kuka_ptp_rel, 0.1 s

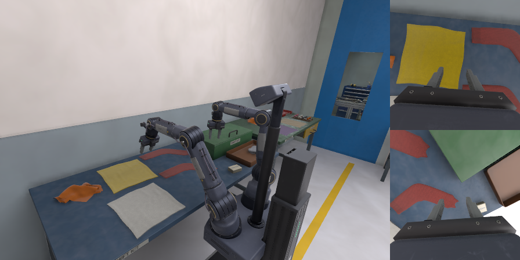R joints -60 21 -56 79 -5 87 33, 451 -192 1007, 8 -4 -100, -47 -88 0, 54. L joints -17 32 -17 63 -12 61 3, 640 237 960, 43 0 -90, 0 -100 0, 56. Torso joints 340. Base. Camera -379 867 1523, 65 -68 -33, -70 -71 6

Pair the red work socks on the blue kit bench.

R: PTP_REL {A1 1.15, A2 2.71, A3 0.50, A4 -1.79, A5 1.44, A6 -0.53, A7 1.78}
L: PTP_REL {A1 -0.25, A2 1.94, A3 0.06, A4 -1.26, A5 -0.09, A6 -1.49, A7 0.87}
